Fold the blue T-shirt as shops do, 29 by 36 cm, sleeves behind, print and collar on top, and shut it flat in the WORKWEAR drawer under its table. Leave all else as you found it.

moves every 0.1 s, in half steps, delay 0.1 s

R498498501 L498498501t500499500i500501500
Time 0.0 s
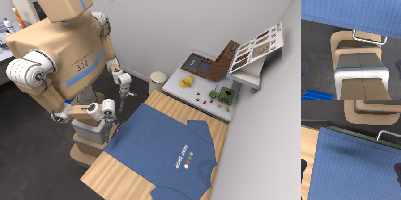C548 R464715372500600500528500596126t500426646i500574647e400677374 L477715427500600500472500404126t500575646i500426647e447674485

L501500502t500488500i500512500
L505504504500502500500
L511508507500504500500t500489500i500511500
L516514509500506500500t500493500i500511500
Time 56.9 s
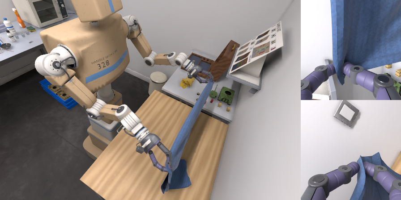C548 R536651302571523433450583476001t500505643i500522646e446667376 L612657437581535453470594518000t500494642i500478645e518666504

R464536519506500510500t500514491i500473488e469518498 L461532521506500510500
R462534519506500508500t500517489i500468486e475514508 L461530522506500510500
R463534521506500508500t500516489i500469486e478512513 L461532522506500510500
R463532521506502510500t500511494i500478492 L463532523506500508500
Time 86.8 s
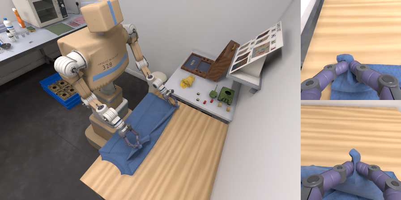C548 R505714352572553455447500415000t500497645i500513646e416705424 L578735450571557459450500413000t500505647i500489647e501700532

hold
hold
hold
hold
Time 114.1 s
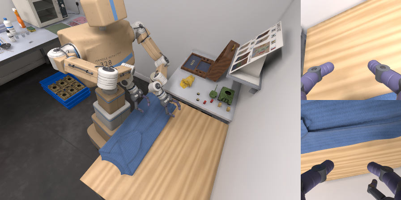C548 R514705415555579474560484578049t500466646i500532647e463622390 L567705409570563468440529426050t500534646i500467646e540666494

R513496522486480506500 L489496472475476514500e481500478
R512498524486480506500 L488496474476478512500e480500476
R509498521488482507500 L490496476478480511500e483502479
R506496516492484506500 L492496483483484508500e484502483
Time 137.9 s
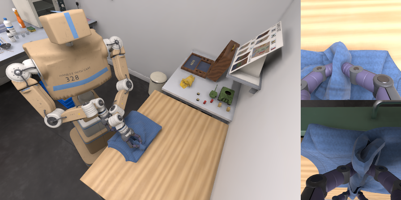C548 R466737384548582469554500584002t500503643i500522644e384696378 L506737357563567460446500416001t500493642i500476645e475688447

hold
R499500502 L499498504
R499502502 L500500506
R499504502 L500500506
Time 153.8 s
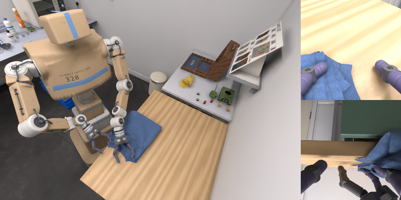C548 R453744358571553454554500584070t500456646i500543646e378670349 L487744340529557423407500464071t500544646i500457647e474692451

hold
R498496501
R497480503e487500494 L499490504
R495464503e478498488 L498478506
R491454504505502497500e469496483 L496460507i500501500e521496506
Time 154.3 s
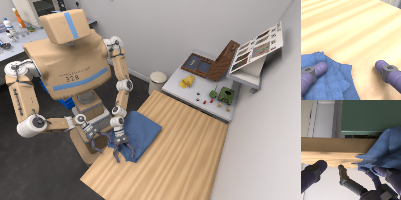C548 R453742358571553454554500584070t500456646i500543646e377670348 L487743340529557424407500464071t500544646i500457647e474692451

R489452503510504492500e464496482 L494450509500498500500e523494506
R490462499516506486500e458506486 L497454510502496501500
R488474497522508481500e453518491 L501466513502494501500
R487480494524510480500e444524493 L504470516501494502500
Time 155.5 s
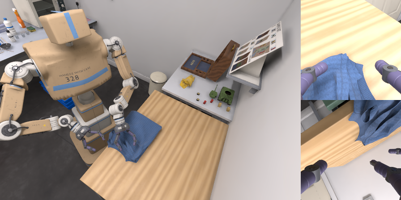C548 R444727354581547464558445560070t500456646i500543646e350673342 L490722352536561430411499454070t500544646i500457647e484693459

R483488493524510480500 L511462534504494501500
R485490496524510480500 L511464534502494501500
R484494500526510480500e477500502 L508464533502494501500
R482496499526510480500 L508458539504492501500
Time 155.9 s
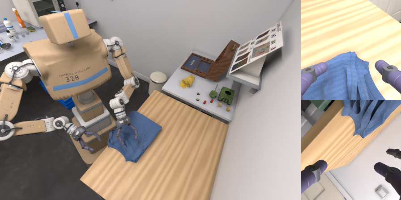C548 R441725352585542466553427543070t500456646i500543646e343674342 L492715359538563432413499450070t500544646i500457647e486695462

R482498499524508482500 L508454546503490503500
R482498499524508482500 L505452549503490503500
R482498499526510480500 L504448553504490501500
R481500501526510480500 L504448555506490502500
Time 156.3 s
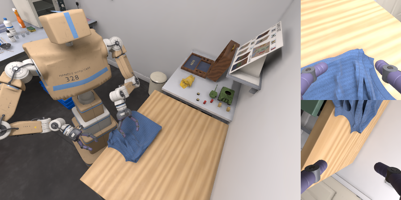C548 R437725351588536468545414525070t500456646i500543646e337674343 L493706368541565436416499445070t500544646i500457647e486696465

R481502501524510480500 L501448556506490502500
R483502502524510480500 L498448560503490503500
R482502504526510482500e492510508 L498450560504490501500e499498496
R486500505521508485500 L500458552504490501500
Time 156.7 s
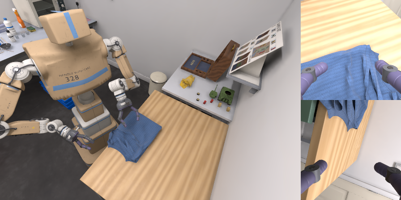C548 R433725351590530468533406505070t500456646i500543646e333677345 L493695380544568441420499440070t500544646i500457647e487696465

R491500504516506488500 L499464541504492501500
R493502504513506491500 L498472531
R495500505508504492500 L498482522502496501500
hold
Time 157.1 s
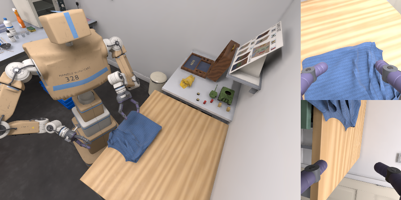C548 R431726351591527467526404492070t500456646i500543646e331679346 L493689388546569444423500436070t500544646i500457647e487695465

L500496506
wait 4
R501496502
hold
hold
L501498504
hold
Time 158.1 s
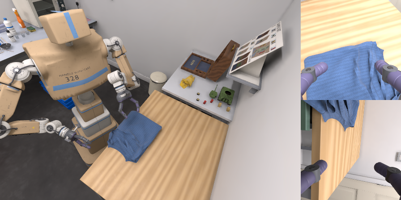C548 R431726351591526467524403491070t500456646i500543646e331679347 L493688388546569445424500436070t500544646i500457647e487695464

hold
B497500503
B487499513
L499496504 B472497526
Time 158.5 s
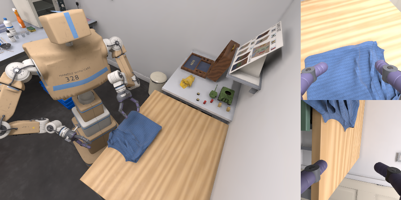C548 R432726352591526468524403491070t500456646i500543646e331679347 L493689389547570445424500435070t500544646i500457647e487695465

B459496539
R495494509 B448494550
B441493557
B438492560
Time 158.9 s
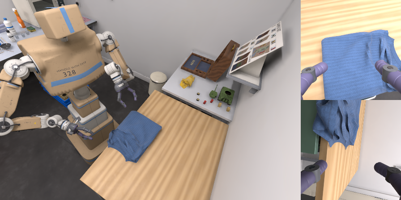C548 R430726370594526479525403495070t500456646i500543646e331680352 L486688415553569451432500426070t500544646i500457647e474695485

B440493558
B443494555
B453495546
B465496534
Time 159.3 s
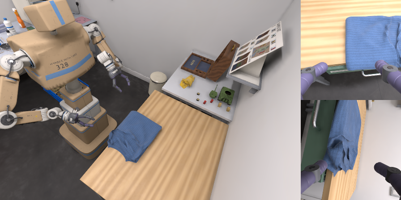C548 R425726393597526495526403499070t500456646i500543646e331680359 L473688446560569461445500416070t500544646i500457647e449695514

B478498521
hold
hold
hold
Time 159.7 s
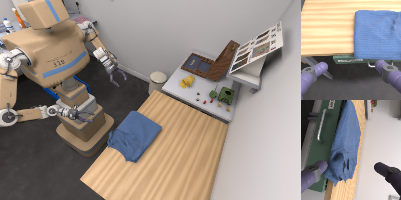C548 R423726400597526500526403500070t500456646i500543646e331679362 L468688456562569464450500414070t500544646i500457647e437695525

hold
hold
hold
hold
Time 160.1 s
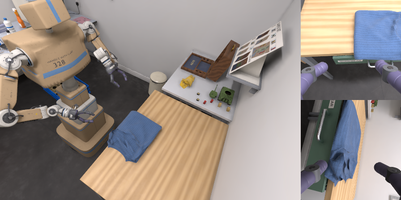C548 R423726400597526500526403500070t500456646i500543646e331679362 L469688455562569464450500414070t500544646i500457647e438695525

hold
R499500502e494506500 L499500502
R499510504e473526507 L499510504e502512501
R497526503e455550513 L499526504e504526501
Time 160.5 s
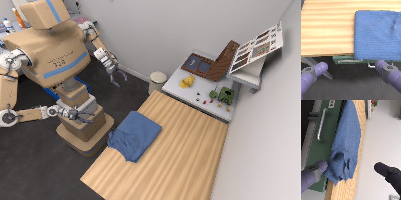C548 R423727400597526500526403500070t500456646i500543646e330680362 L469689455562569464450500414070t500544646i500457647e438695525

R497540503e452566516 L499540504e505538504
R498550501e457572519 L499552502e505546505
R499552502e466570520 L499554502e503548505
R499550502e472564517 L499550504e503546503
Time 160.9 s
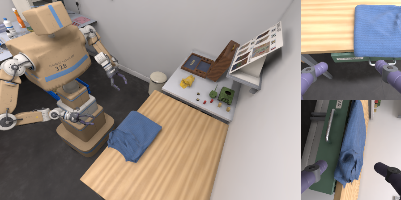C548 R423736400597526500526403500070t500456646i500543646e321692365 L469699455562569464450500414070t500544646i500457647e439702526

R499540504e480556513 L497540503e502542499
R499536504e482554512 L499536502e503540497
R499538502e480554513 L499538502e503542497
R499538502e477558516 L499540502e503542497
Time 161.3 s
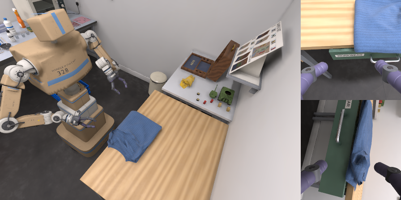C548 R423746400597526500526403500070t500456646i500543646e316705368 L469708455562569464450500414070t500544646i500457647e440712526

R499528502e477556516 L497530503e504540493
R499516504e477544516 L499516504e505528489
R499502502e486522513
hold
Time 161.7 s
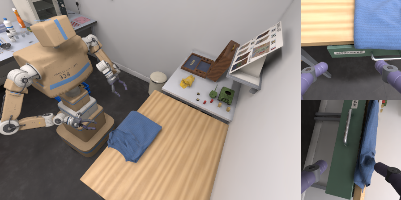C548 R423751400597526500526403500070t500456646i500543646e311716371 L469713455562569464450500414070t500544646i500457647e440720525

hold
hold
R501500502t500501500i500498500
R509504505501500498500t500512500i500488500
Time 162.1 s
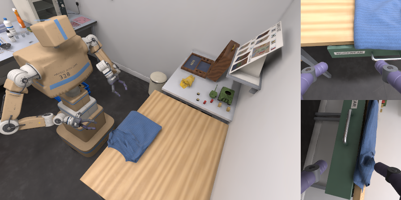C548 R423751400597526500526403500070t500456646i500543646e310717372 L469713455562569464450500414070t500544646i500457647e441719525

R519510507
R532518511500498494500t500512500i500488500
R544526514498498491500t500503500i500495500
R550528516499498489500t500514497i500479495
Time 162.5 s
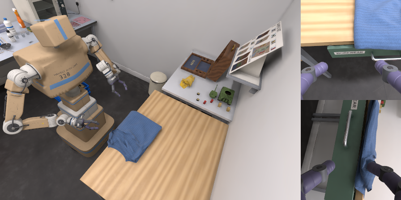C548 R429754401597522501522403500045t500469646i500531646e313720375 L469713456562569464450500414070t500544646i500457647e441719525

R552530516501498490500t500503500i500497500
R552528516501496490500t500515496i500480494
R550526516499496489500t500497501i500506502
R552524516499496487500i500506502
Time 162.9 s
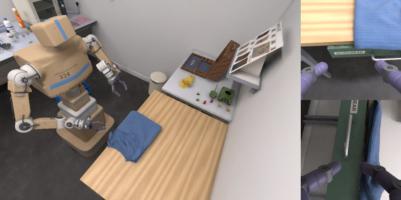C548 R440760404599515503515401500020t500480644i500516643e322726382 L469714456562569464450500414070t500544646i500457647e441719525

R555524517501498488500
R553520517500498492500t500497501
R554514515500498494500
R546510513
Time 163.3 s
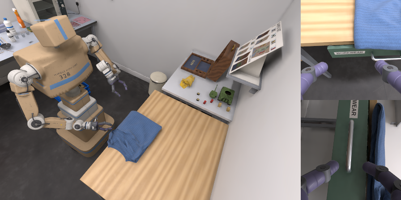C548 R451766408600507505507400500035t500474646i500525646e334731391 L469714456562569464450500414070t500544646i500457647e441719525

R539506511501500498500
R525504509501500498500
R515500504499500498500
R508500502499500498500
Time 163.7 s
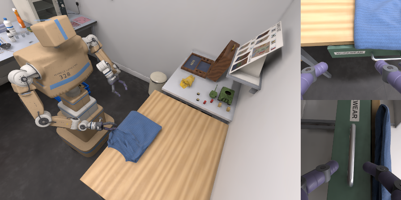C548 R458767410600504505504400500036t500473646i500526646e342732397 L469714456562569464450500414070t500544646i500457647e441719525

hold
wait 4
R498498499
hold
hold
